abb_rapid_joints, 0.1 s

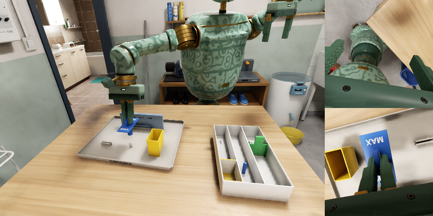R joints 128 106 -114 97 105 -99 64, 354 -650 123, 21 -17 -96, -65 -76 -1, 7. L joints 135 7 -96 86 162 -112 114, 411 -27 333, 0 0 -100, 0 -100 0, 110. Torso joints 305. Base. Camera 877 -757 424, -81 37 -45, 45 89 -7
T_ROB_R: MoveAbsJ [128.5,105.6,-113.6,97.0,105.4,-99.5,64.3], vmax, fine, tool0;
T_ROB_R: g_MoveTo 6.9;
T_ROB_L: MoveAbsJ [134.6,6.7,-95.9,86.0,162.3,-111.7,114.3], vmax, fine, tool0;
T_ROB_L: g_MoveTo 110.0;
Set_torso [305.5];
Set_base [0.0,0.0,0.0];

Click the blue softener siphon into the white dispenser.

T_ROB_R: MoveAbsJ [126.6,99.3,-111.0,98.5,108.6,-102.6,71.9], vmax, fine, tool0;
T_ROB_R: g_MoveTo 0.0;
Set_base [0.2,0.0,0.0];
